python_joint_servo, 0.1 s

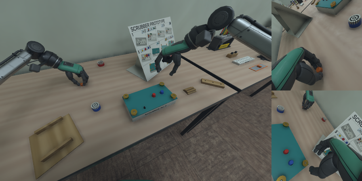R joints 101 51 -64 98 93 -73 -11, 598 -136 129, 0 0 -100, 55 83 0, 42, tips 15 18 125, 24 75 126, 6 75 125, -10 40 66, -22 39 59. L joints 85 52 -53 67 103 -82 -64, 639 313 17, 0 0 -100, -31 95 0, 13, tips 15 -29 125, 24 -56 126, 6 -57 126, -10 -40 66, -21 -39 60. Torso joints 89. Base. Head 0 26. Camera 245 0 368, 69 0 -72, 0 -100 0
right.servo_j([1.764, 0.889, -1.121, 1.715, 1.627, -1.269, -0.191])
right.gripper.move(0.042)
right.move_thumb(0.015, 0.018, 0.125)
right.move_index(0.024, 0.075, 0.126)
right.move_middle(0.006, 0.075, 0.125)
right.move_ring(-0.010, 0.040, 0.066)
right.move_little(-0.022, 0.039, 0.059)
left.servo_j([1.487, 0.913, -0.925, 1.174, 1.791, -1.428, -1.108])
left.gripper.move(0.013)
left.move_thumb(0.015, -0.029, 0.125)
left.move_index(0.024, -0.056, 0.126)
left.move_middle(0.006, -0.057, 0.126)
left.move_ring(-0.010, -0.040, 0.066)
left.move_little(-0.021, -0.039, 0.060)
torso.move(0.089)
base.move(0.000, 0.000, 0.000)
head.move(0.000, 0.448)

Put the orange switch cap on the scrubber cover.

right.servo_j([1.763, 0.891, -1.121, 1.717, 1.628, -1.268, -0.191])
right.move_thumb(0.014, 0.018, 0.125)
right.move_middle(0.006, 0.076, 0.125)
right.move_little(-0.021, 0.039, 0.059)
left.servo_j([1.533, 0.913, -0.908, 1.203, 1.792, -1.488, -1.072])
left.gripper.move(0.009)
left.move_thumb(0.015, -0.032, 0.124)
left.move_index(0.024, -0.054, 0.125)
left.move_middle(0.006, -0.057, 0.125)
